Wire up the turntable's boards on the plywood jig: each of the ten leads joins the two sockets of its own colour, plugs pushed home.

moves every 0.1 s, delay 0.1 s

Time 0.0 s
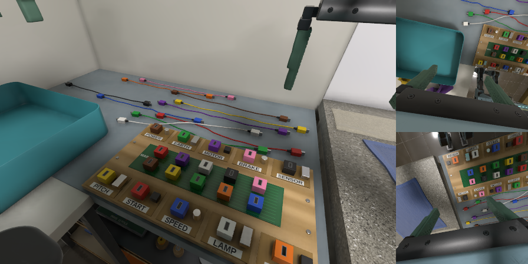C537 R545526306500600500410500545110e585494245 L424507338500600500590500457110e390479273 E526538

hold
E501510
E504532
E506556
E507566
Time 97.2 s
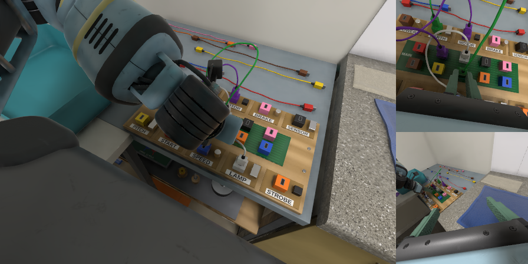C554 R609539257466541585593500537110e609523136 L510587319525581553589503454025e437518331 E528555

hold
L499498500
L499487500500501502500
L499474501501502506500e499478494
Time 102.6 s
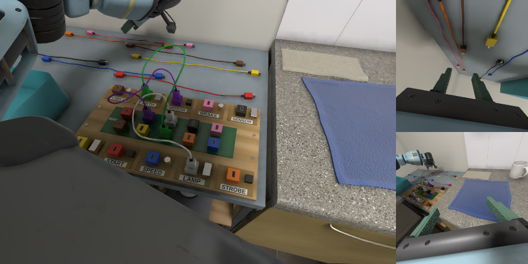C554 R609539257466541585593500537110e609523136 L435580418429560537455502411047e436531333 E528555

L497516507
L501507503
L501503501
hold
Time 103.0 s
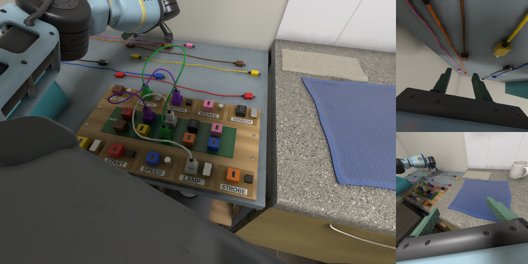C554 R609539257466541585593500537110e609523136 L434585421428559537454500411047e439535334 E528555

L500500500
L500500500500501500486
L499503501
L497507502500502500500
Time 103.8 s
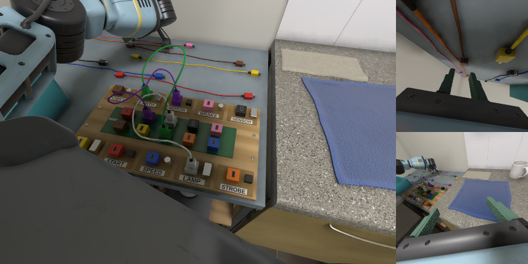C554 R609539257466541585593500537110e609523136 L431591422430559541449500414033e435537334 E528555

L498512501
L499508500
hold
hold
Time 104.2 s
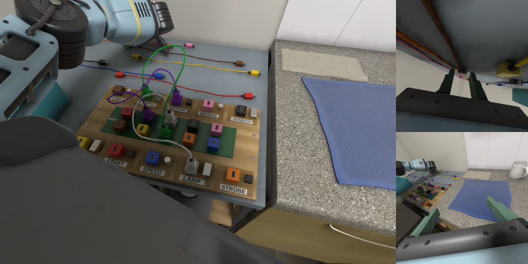C554 R609539257466541585593500537110e609523136 L430595422431559542448500415033e435539334 E528555

L500500500500500500466
hold
hold
hold
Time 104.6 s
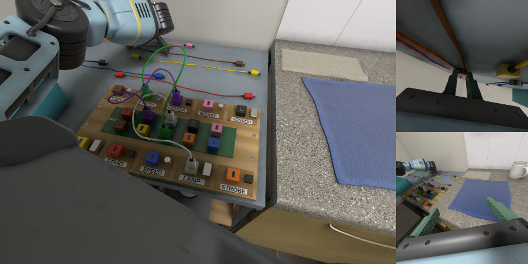C554 R609539257466541585593500537110e609523136 L430595422431559542448500415017e435539334 E528555

hold
hold
L500493498501500498500
L501485495503499496500
L501476488509495489500
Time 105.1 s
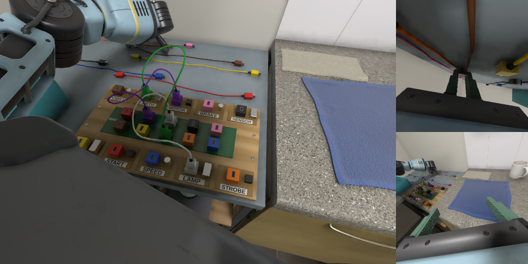C554 R609539257466541585593500537110e609523136 L430592421432560543449503414016e432536334 E528555

L502473482515491482500
L502474476518488477500e452474490
L503478472518487475500e452479485
L503481469517486473500
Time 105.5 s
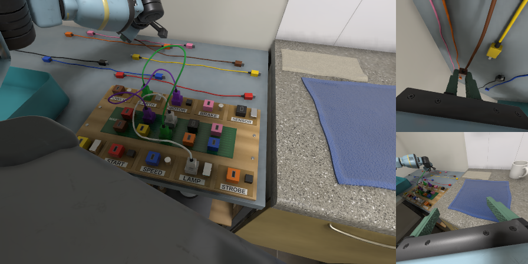C554 R609539257466541585593500537110e609524136 L432582412445567549469538413016e412526330 E528555

L503484468515485472500
L503485467514484472500
L504488466513484472500
L504490465511483472500
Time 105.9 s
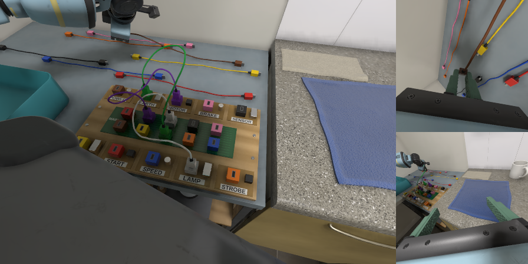C554 R609539257466541585593500538110e609524136 L434575397462575554509561421016e394526322 E528555

L504492465510483471500
L504493465508482471500
L504495464507482471500
L504497464505482471500
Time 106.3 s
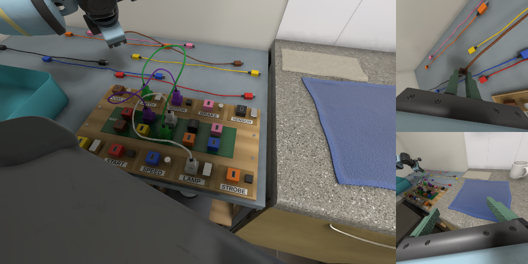C554 R609539257466541585593500538110e609524136 L435572384478580556548559435016e384528315 E528555

L503499464504482470500
L503501464502482470500
L504504464501482471500
L504507466499482472500
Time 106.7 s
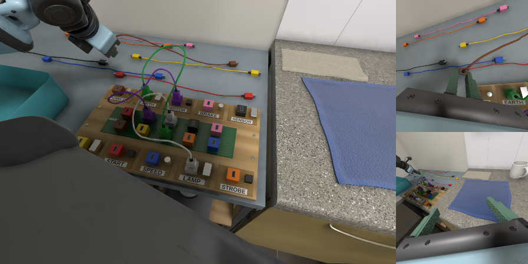C554 R609539257466541585593500537110e609523136 L437572367500581558587529460016e369535301 E528555

L503511467498484473500
L502515472498488479500
L501518478498493487500
L500516486499497495500
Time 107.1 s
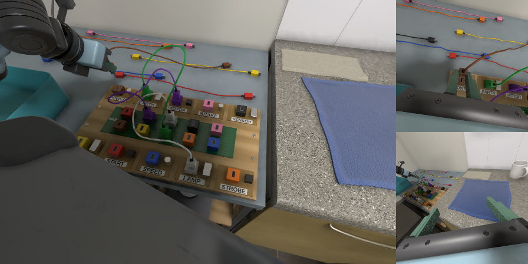C554 R609539257466541585593500537110e609523136 L438578354514581557597500477016e362539290 E528555

L500512493500499499500e498506494
L500506498
hold
hold
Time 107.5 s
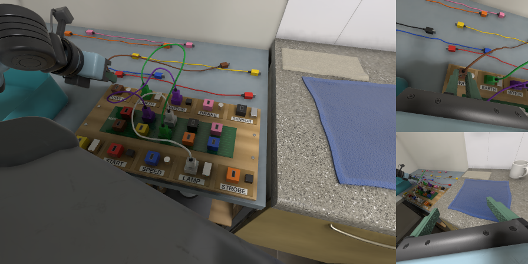C554 R609538257466541585593500537110e609523136 L438580352514581558598499478016e361540288 E528555

L500500500
hold
L501503500499500499500
L501506500
L501508500499499499500
L501509500
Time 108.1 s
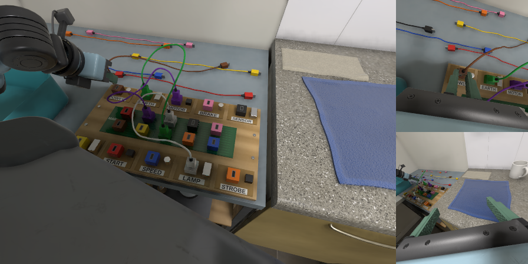C554 R609538257466541585593500537110e609523136 L438581352515581557598497478016e361540288 E528555

L501509500499500500500
L500510500499500500500
L500511500499500500500
L500513499498500500500
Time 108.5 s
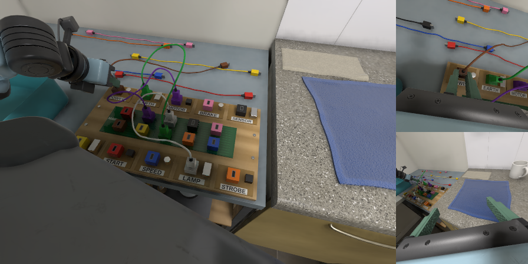C554 R609538257466541585593500537110e609523136 L439585353514581557598497479016e362540288 E528555

L500515499496500500500
L501516499
L501516499
hold
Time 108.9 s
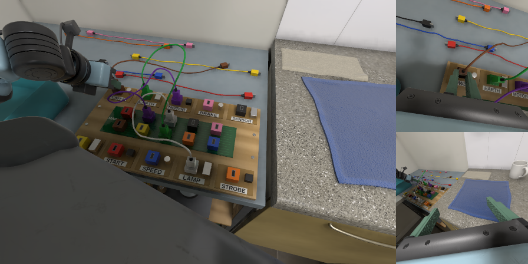C554 R609539257466541585593500537110e609523137 L439587353514581557598497480017e362540289 E528555

hold
L501508500498501500500
L500505500499501500500
L501503499
L501502499499500500512
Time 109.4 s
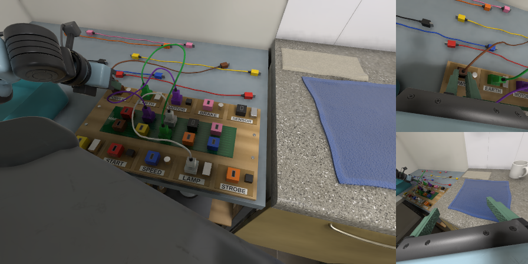C554 R609538257466541585593500537110e609523136 L438587352514581557598497479016e362540288 E528555

hold
L501501500
hold
L500498500499500500500
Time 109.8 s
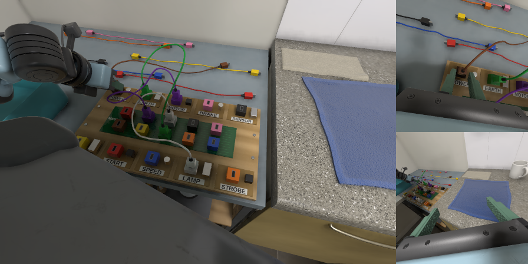C554 R609538257466541585593500537110e609523136 L439587352514582556598497479028e362540289 E528555

L500488500496500501500
L502475502491500503500
L506463504481497505500
Re500500499 L510456505473494506500e532470545
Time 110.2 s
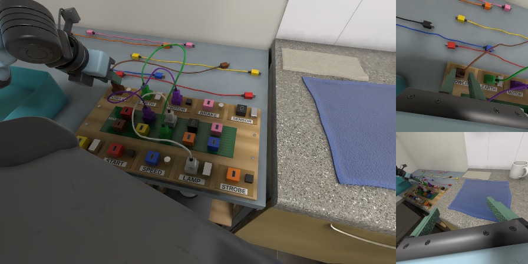C554 R609538257466541585593500537110e609523136 L440578353510589544598497482028e366537296 E528555

L515456506471488505500
L519459508473480504500
L526466509478474502500
L533468512485470500500
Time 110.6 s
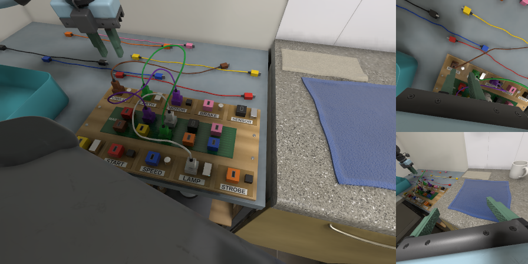C554 R609539257466541585593500537110e609524136 L448561357500600507600499509028e384523314 E528555

L539473516493467499500
L544479519498465499519e545478520
L548487521500464499500e548481518
L550494522501464499500e551485516
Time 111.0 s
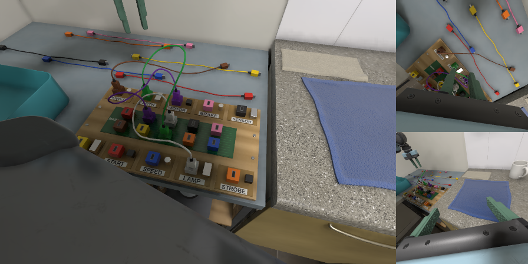C554 R609539257466541585593500537110e609524136 L467551365500600499583501556044e405513324 E528555

L551502523501465500500e554490514
L550507522501465499500
L549512521500465497500
L546517520499466494500
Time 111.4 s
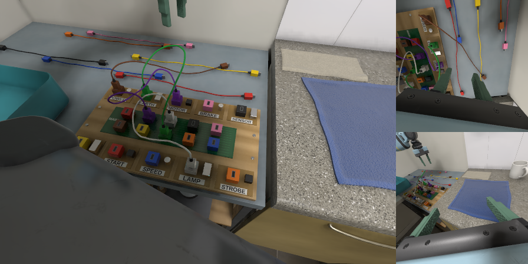C554 R609539257466541585593500537110e609524136 L486552373500600499549501587047e422511328 E528555

L540519518498470486500
L533520516497474478500
L527521514498476474500e481519504
L525522513500477472500
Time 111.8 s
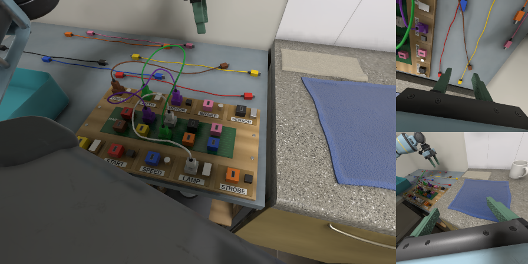C554 R609539257466541585593500537110e609524136 L502560381523597498507500600047e433516331 E528555

L524524512503478471500
L522527511505478471500
L520530509506483470500
L517531507507489471500
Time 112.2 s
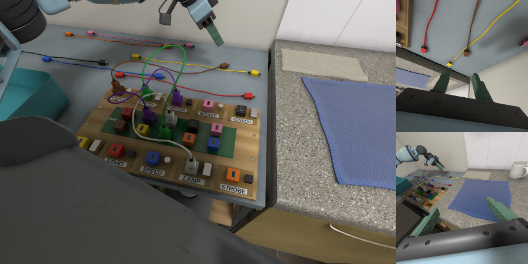C554 R609539257466541585593500537110e609524136 L514573386562576518471500596047e418530332 E528555

L510529504507494478500
L506525502505498486500e487521496
L502518501503500493500e496512499
L501512501
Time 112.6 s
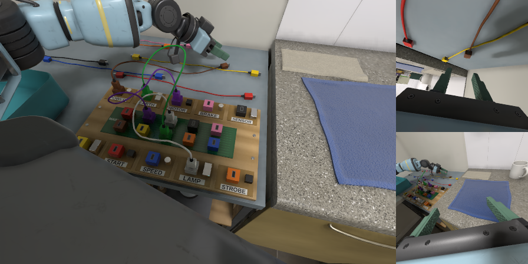C554 R609539257466541585593500537110e609524136 L517583387575560527466501594047e413539331 E528555

L500507500
hold
hold
hold
L501502501500500500481
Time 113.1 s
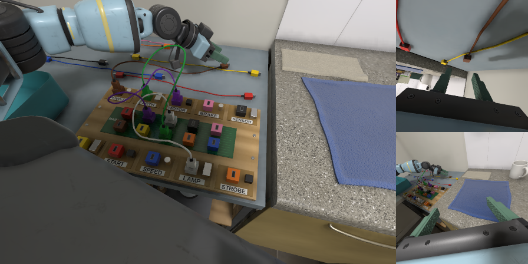C554 R609539257466541585593500537110e609524136 L517585388576559527466500594047e413541331 E528555

L502505502
L504509503500499500500
L505511504500498500500
L505512505
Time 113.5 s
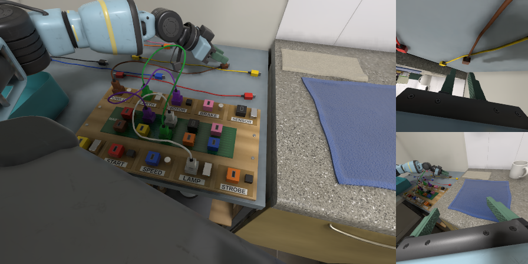C554 R609539257466541585593500537110e609524136 L519588389576559528465500594028e415542331 E528555

L504512505500499500500
L503512503
L502512501
L501509500
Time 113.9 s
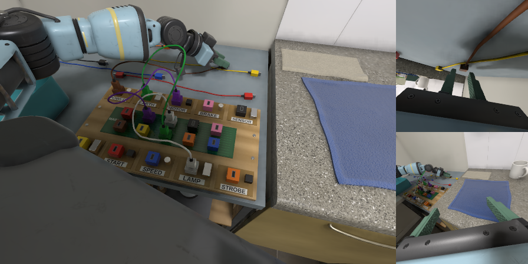C554 R609539257466541585593500537110e609524136 L520593390575559529464500593028e417545331 E528555

L500506500
hold
hold
L500501500500499500471
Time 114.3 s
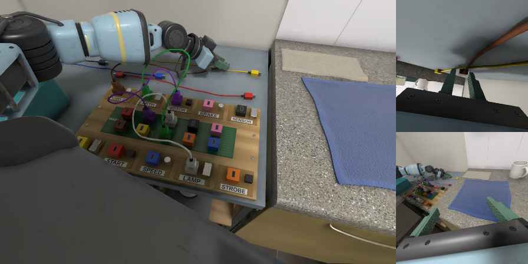C554 R609539257466541585593500537110e609524136 L520595390575559529464500593028e418546331 E528555

hold
L500501500500500500500
hold
hold
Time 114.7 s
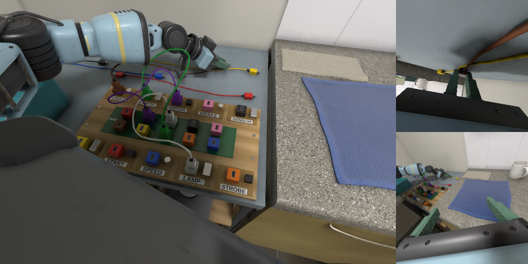C554 R609539257466541585593500537110e609524136 L520595390575559530463500593016e418546331 E528555

hold
L499492500502501501500
L496481498505503503500
L491466495513508508500e488475498
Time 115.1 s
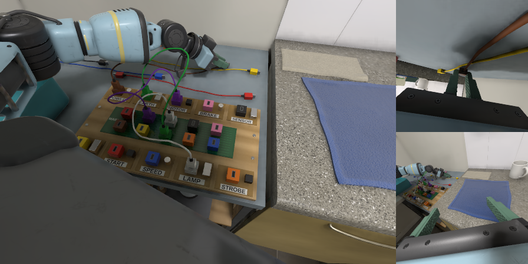C554 R609539257466541585593500537110e609524136 L520593390575559530464498593016e417545331 E528555

L485458491520513513500e483468496
L480454488524516517500
L476456486525518518500
L474456485525519519500
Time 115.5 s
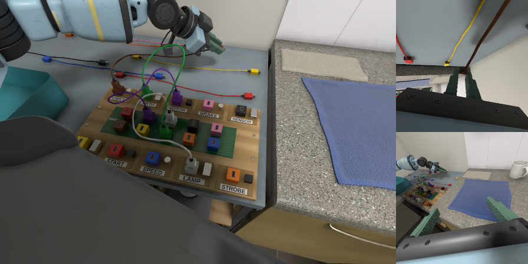C554 R609539257466541585593500537110e609524136 L511573385568565535492460591016e408531329 E528555

L472458483524519520500
L472458482523520520500
L471459482523520520500e479480486
L470461481522521521500e481481486
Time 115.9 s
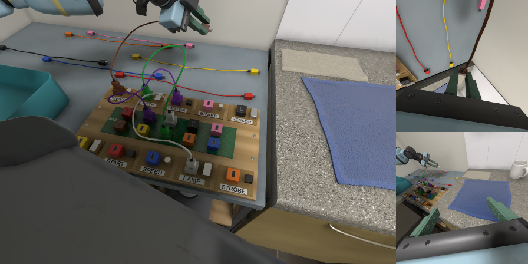C554 R609539257466541585593500537110e609524136 L501557378560570539527436572016e400525325 E528555

L469462481520521521500e482484486
L469463481518519520500
L469466481515517518500
L475474484509511511500
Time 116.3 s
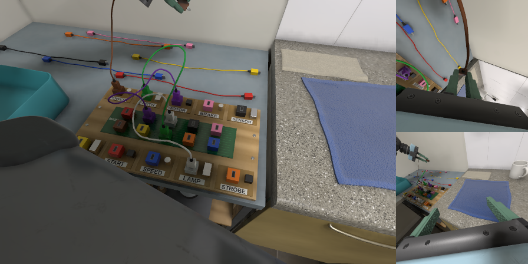C554 R609539257466541585593500537110e609524136 L486539369550574545566434535016e390517317 E528555

L483484489503505505500e490504494
L492493494e495505498
L497498499e499502500
hold
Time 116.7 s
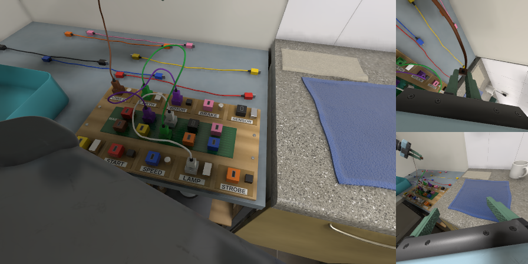C554 R609539257466541585593500537110e609524136 L481534366549575544571436530016e387518315 E528555

hold
hold
B500497504
B499491510
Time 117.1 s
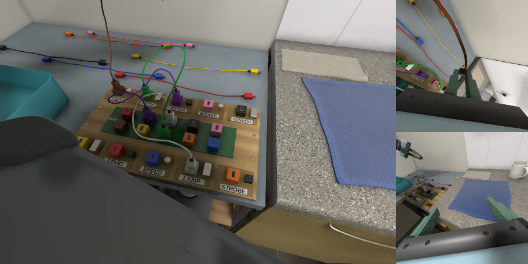C554 R609539257466541585593500537110e609524136 L481535366549575544571436531016e388518315 E528555

B499484518
B498478525
B498472530
L501500499 B498468534
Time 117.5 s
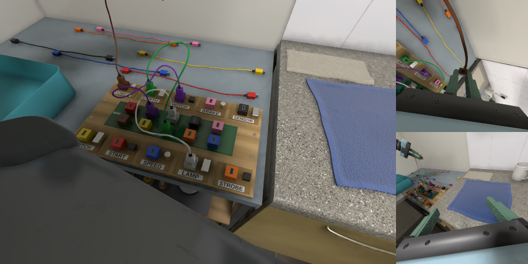C554 R609539257466541585593500537110e609524136 L481535366549575544571436531016e388518315 E528555

B498467537
B498466539
B499467538
B499468535
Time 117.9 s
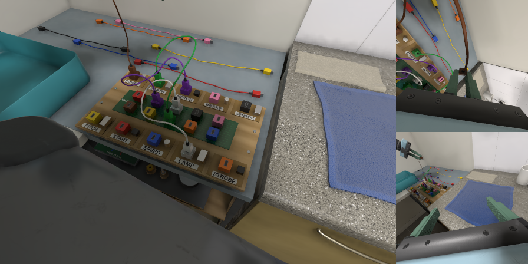C554 R609539257466541585593500537110e609524137 L481535366549575544571436530016e387518316 E528555

B498472531
B498477526
B499483519
B499490512
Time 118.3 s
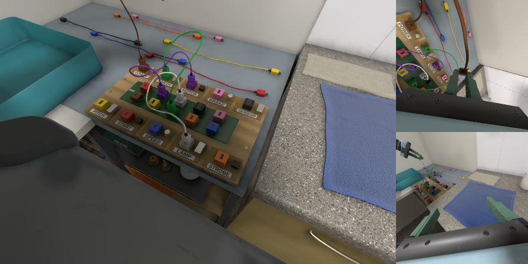C554 R609539257466541585593500538110e609524137 L481534366549575544571436530016e387518316 E528555

hold
hold
hold
hold
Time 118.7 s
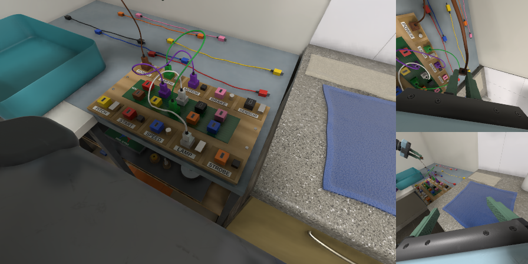C554 R609539257466541585593500537110e609524136 L482535366549575544571436531016e388518315 E528555

hold
hold
hold
L500499500
L499493500497500503500
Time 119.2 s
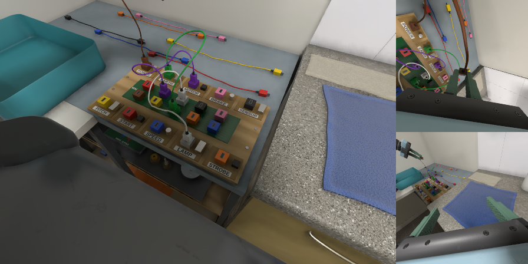C554 R609539257466541585593500537110e609524136 L482535366549575544571436531016e388518315 E528555

L497485500494500507500
L492481499487500515500e528481512
L486481498481501523500e540476515
L481494495478505527500
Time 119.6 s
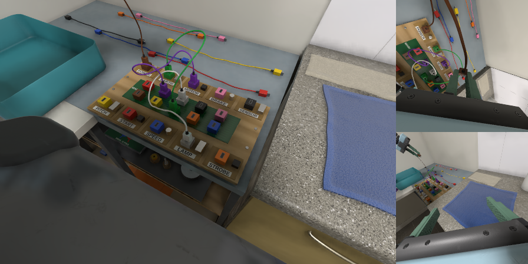C554 R609539257466541585593500537110e609524136 L478527365532590529582458539016e398511320 E528555

L478508493479510527500e534483509
L475524491484517523500e516495505
L474535489489523518500
L473548486495528511500
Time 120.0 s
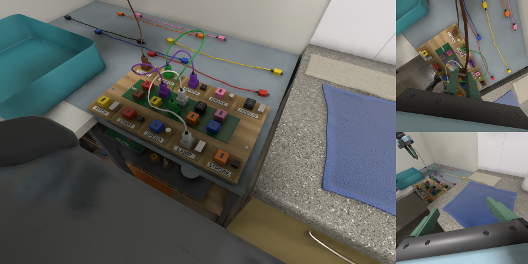C554 R609539257466541585593500537110e609524136 L469534362506600504596494527016e406507322 E528555

L475557485500532504500
L479556485508531499500
L483551486516528497500
L487544487523524494500
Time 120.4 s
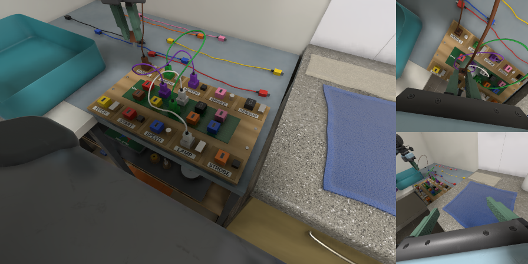C554 R609539257466541585593500537110e609524136 L460557356502600509598500483016e394519320 E528555

L491538488526521491500
L493533489524517490500
L494530489520512490500
L496523491514507492500
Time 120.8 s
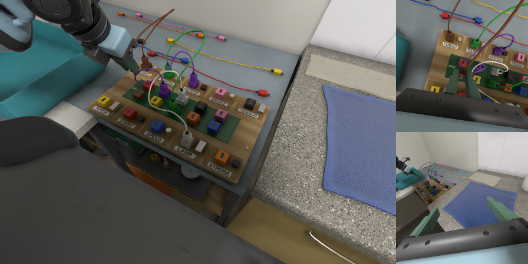C554 R609539257466541585593500537110e609524136 L455573351520589541590500456016e374532306 E528555

L498517494509503495500
L498513496505500497500
L498510497503499498500
L499505498502500499500
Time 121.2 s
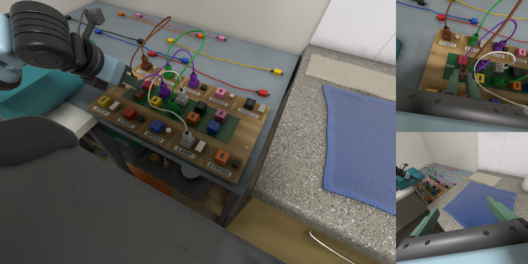C554 R609539257466541585593500537110e609524136 L454581348528581551588500452016e366537296 E528555

hold
hold
hold
L499500501499499501500
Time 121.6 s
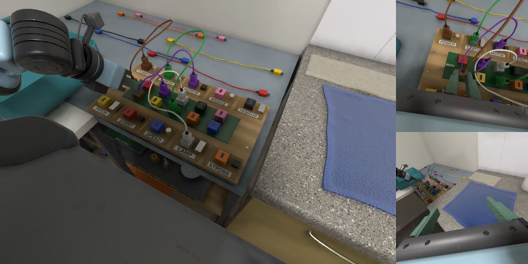C554 R609539257466541585593500537110e609524136 L454581348528581552588500452016e366538295 E528555

L498501501498499501500
L496501499
L493501496
L491502495
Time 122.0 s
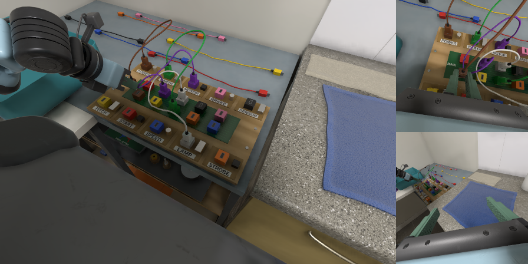C554 R609539257466541585593500537110e609524136 L452582347527582551588500453016e365538294 E528555

L492503496
L496506497
L499509499
L503507502
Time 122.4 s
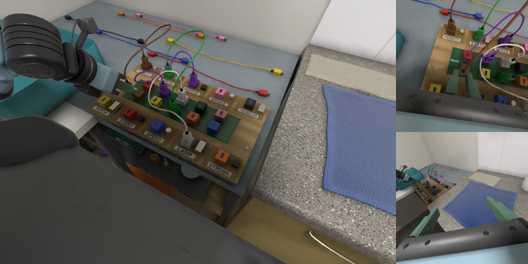C554 R609539257466541585593500537110e609524136 L450584346527582551588500453016e363539292 E528555

L507503504
L510501505
L511500506
hold
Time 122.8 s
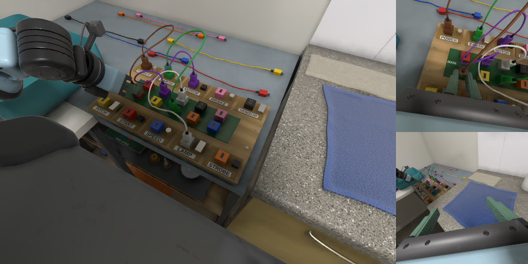C554 R609539257466541585593500537110e609524136 L454585348527582551588500453016e366538296 E528555

hold
hold
L499500499
hold
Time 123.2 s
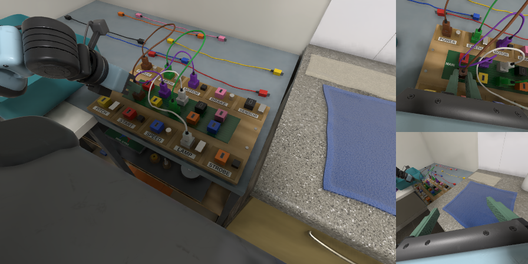C554 R609539257466541585593500537110e609524136 L454585348527582551588500453016e367538297 E528555

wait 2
L499501500500499500500
L499503500
L500506500
L500508500
